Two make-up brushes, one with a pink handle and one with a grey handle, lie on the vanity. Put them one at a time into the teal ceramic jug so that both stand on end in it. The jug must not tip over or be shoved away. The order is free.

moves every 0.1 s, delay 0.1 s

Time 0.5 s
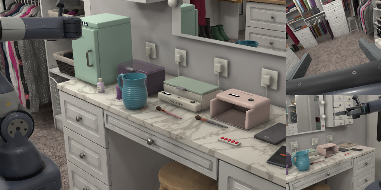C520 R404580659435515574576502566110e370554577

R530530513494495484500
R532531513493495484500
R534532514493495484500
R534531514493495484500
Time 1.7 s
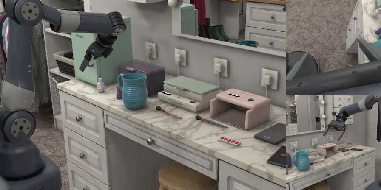C520 R450622680457577547548476584110e411554604

R537530515493496483500
R537530514494496483500
R537529514494496483500
R537529514494496483500
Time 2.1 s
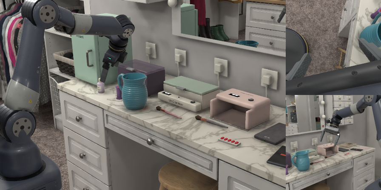C520 R467636687475590536536473590110e420559613

R535528513494495484500
R535528512493495484500
R534527512494496483500
R533526512494496483500
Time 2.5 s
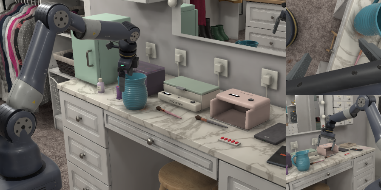C520 R483649694496596526522475594110e427565623

R532525510494495483500
R532526510494495483500
R530524509494496483500
R528523508494496483500
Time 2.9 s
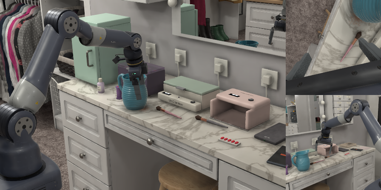C520 R497660699519597518509480598110e432572631

R526522507494495483500
R525521506494495484500
R524521505494496483500
R523520504494496483500
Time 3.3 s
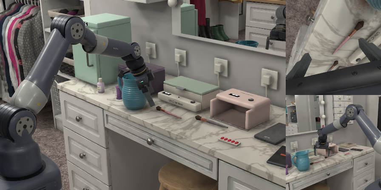C520 R508670702541590511498489599110e435579639

R520518503494495484500
R516515501494496485500
R511511500496497488500
R507507499497498492500
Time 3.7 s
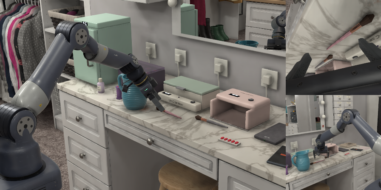C520 R516677704559580507490498599110e436585644

R503503499499499495500
hold
hold
R500499499
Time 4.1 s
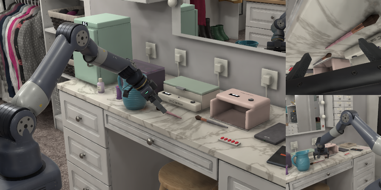C520 R517678704563578507489500599110e436586645

hold
hold
R500498497
hold
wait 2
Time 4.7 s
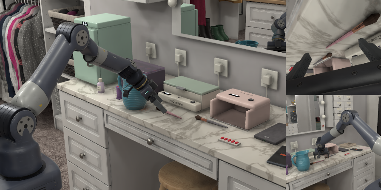C520 R517678704563578507489500599110e436586645

R504504504500500498500
R509510510500500496500
R511513514500500495500
R512514515501500495500
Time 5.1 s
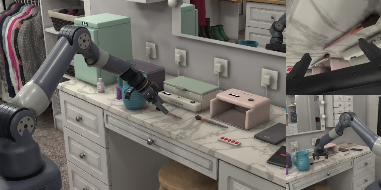C520 R520682708566575507489500599110e438591648

R512514514501500495500
R511514511501499496500
R508511506
R505506501500500499494
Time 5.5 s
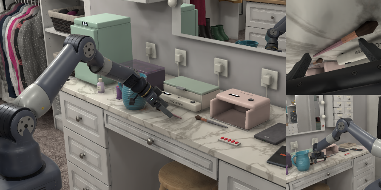C520 R525688713570571508488500599110e441599653

R498502497
R490500494500500500481
R485499494500501500500
R483499494500502500476
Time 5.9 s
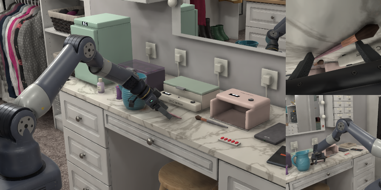C520 R522689711570571508489500599088e439597652

R481500492500504500500
R482499491500507500476
R483499490500510500500
R485499489500511500475
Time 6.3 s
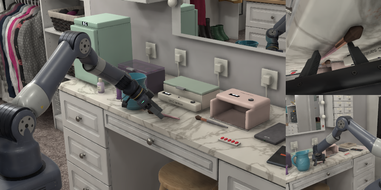C520 R514689708571571501499500600055e435595653

R488499488500510500500
R490499487500509500481
R493499489500506500500
R495499491500503500500
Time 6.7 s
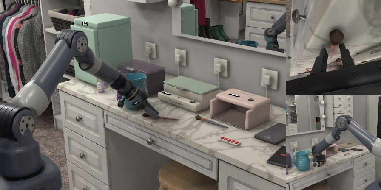C520 R509689703570571492512499599028e433593654

R497500494
hold
hold
hold
R494499502
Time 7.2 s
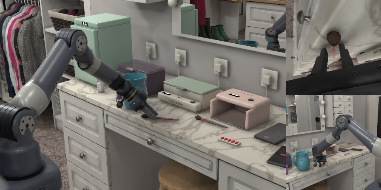C520 R509689702570571491513500599028e433593653

R488499506
R487499506
R490499503
R495499501
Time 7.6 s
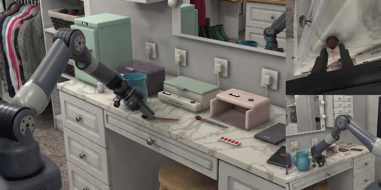C520 R504689704570571491513500599028e430592655

hold
hold
R500499498500500500472
hold
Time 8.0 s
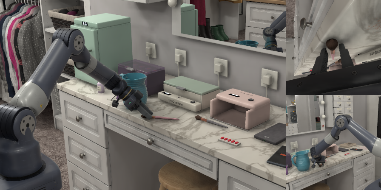C520 R504689705570571491513500599028e430592655

hold
hold
hold
hold
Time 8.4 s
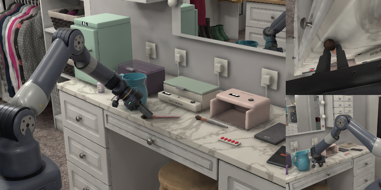C520 R504689704570571491513500599015e430592655

R492494499
R483488499
R472477500
R465469500500501501500
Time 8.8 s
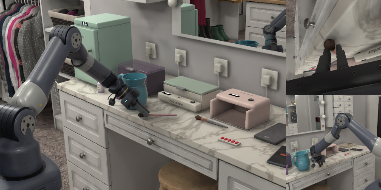C520 R497684704570571491513500599015e425587653

R465463502502503503500
R469463503505506504500
R474464504508509507500
R479469504510510509500
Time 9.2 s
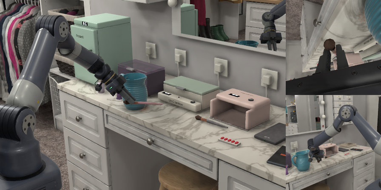C520 R483668706565576491521494598015e417576647

R484470505512511509500
R486471505512512509500
R488470506511512510500
R490471507511511510500
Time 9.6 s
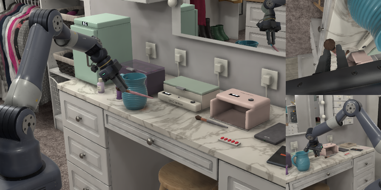C520 R476656708552585495539482590015e414571641

R492471508512511509500
R493471509512511509500
R495471509511511509500
R497472509511511509500
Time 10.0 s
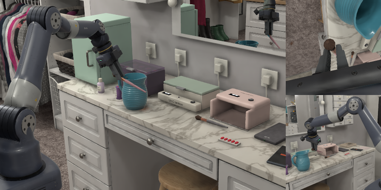C520 R473645712540592502554475580015e414569638

R498473510511511509500
R500474511512511509500
R501476512511511509500
R503475513511511509500
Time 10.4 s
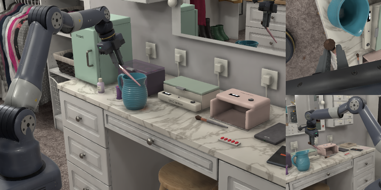C520 R472632718526596513573472563015e417568636

R504477513512511509500
R505478513512511509500
R506480514512511509500
R507482514512511509500
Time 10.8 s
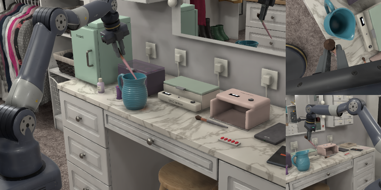C520 R474622724516595526586474544015e421570637

R508483515512511509500
R509485515511511509500
R510488516511512510500
R511490516512511509500
